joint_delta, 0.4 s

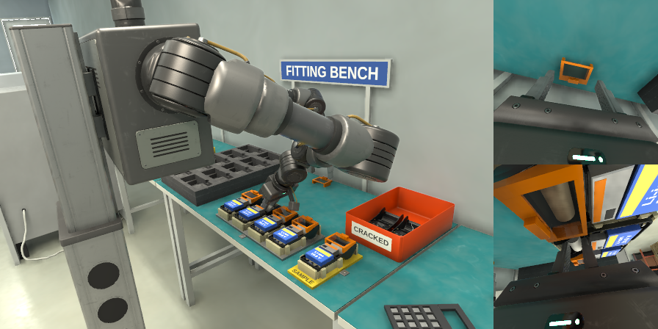R joints 61 15 -98 98 -41 -15 60, 398 74 44, -6 61 -79, -99 -11 -1, 22. L joints 76 -5 -115 16 -61 13 129, 702 170 50, 16 2 -99, -16 99 0, 78. Torso joints 699. Base. Camera -121 -793 553, 44 83 -34, 87 -49 -8

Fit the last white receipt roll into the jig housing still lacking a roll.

R499500500499501500499515 L489487450486525534531500 B500500500
